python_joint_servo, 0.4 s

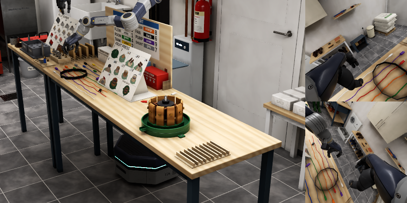R joints 62 91 -72 103 88 -71 11, 499 -213 433, 0 0 -100, 86 50 0, 28, tips 15 17 125, 15 77 125, 6 44 74, -10 40 66, -21 39 60. L joints 19 65 -92 77 45 -48 59, 559 -48 206, -7 -25 -97, -96 27 0, 45, tips 15 -17 124, 24 -77 125, 6 -77 125, -10 -40 66, -21 -39 59. Torso joints 786. Base. Camera 1752 2570 979, -53 -76 -37, -82 58 -1
right.servo_j([1.085, 1.585, -1.260, 1.791, 1.529, -1.237, 0.194])
right.gripper.move(0.028)
right.move_thumb(0.015, 0.017, 0.125)
right.move_index(0.015, 0.077, 0.125)
right.move_middle(0.006, 0.044, 0.074)
right.move_ring(-0.010, 0.040, 0.066)
right.move_little(-0.021, 0.039, 0.060)
left.servo_j([0.331, 1.142, -1.605, 1.347, 0.778, -0.845, 1.031])
left.gripper.move(0.045)
left.move_thumb(0.015, -0.017, 0.124)
left.move_index(0.024, -0.077, 0.125)
left.move_middle(0.006, -0.077, 0.125)
left.move_ring(-0.010, -0.040, 0.066)
left.move_little(-0.021, -0.039, 0.059)
torso.move(0.786)
base.move(0.000, 0.000, 0.000)

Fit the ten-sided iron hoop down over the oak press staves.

right.servo_j([1.083, 1.587, -1.260, 1.793, 1.528, -1.238, 0.198])
right.move_index(0.014, 0.076, 0.125)
right.move_middle(0.006, 0.043, 0.075)
left.servo_j([0.335, 1.142, -1.606, 1.349, 0.778, -0.844, 1.031])
base.move(-0.001, -0.016, 0.000)
